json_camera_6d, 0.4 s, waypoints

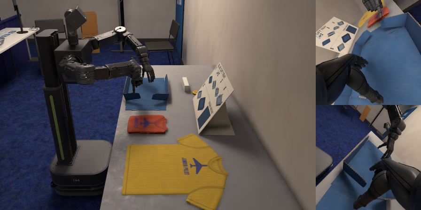R -140 -98 1704, -1 89 46, 9 -46 89, 61, tips 12 -11 103, 13 88 104, 5 37 63, -8 34 56, -18 33 50. L -82 -188 1962, -2 88 48, -54 -41 73, 81, tips 13 11 103, 18 -90 104, 3 -89 106, -10 -90 103, -24 -88 86. Base. Camera 808, 1 -89 -46
{"right": {"position": [-0.140, -0.098, 1.704], "rotation": [-0.996, -0.044, 0.075, 0.087, -0.455, 0.886], "gripper": 0.061, "thumb": [0.012, -0.011, 0.103], "index": [0.013, 0.088, 0.104], "middle": [0.005, 0.037, 0.063], "ring": [-0.008, 0.034, 0.056], "little": [-0.018, 0.033, 0.050]}, "left": {"position": [-0.082, -0.188, 1.962], "rotation": [-0.842, 0.239, -0.484, -0.539, -0.413, 0.734], "gripper": 0.081, "thumb": [0.013, 0.011, 0.103], "index": [0.018, -0.090, 0.104], "middle": [0.003, -0.089, 0.106], "ring": [-0.010, -0.090, 0.103], "little": [-0.024, -0.088, 0.086]}, "base": [0.000, 0.000, 0.000]}

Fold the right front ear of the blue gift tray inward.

{"right": {"position": [-0.121, -0.117, 1.747], "rotation": [-0.997, -0.032, 0.065, 0.072, -0.462, 0.884], "gripper": 0.061, "thumb": [0.012, -0.011, 0.104], "index": [0.012, 0.089, 0.104], "middle": [0.005, 0.037, 0.063], "ring": [-0.008, 0.034, 0.056], "little": [-0.018, 0.033, 0.049]}, "left": {"position": [-0.052, -0.229, 1.974], "rotation": [-0.749, 0.305, -0.589, -0.663, -0.371, 0.651], "gripper": 0.081, "thumb": [0.013, 0.011, 0.103], "index": [0.018, -0.090, 0.104], "middle": [0.003, -0.089, 0.106], "ring": [-0.010, -0.090, 0.103], "little": [-0.024, -0.088, 0.086]}, "base": [0.000, 0.000, 0.000]}
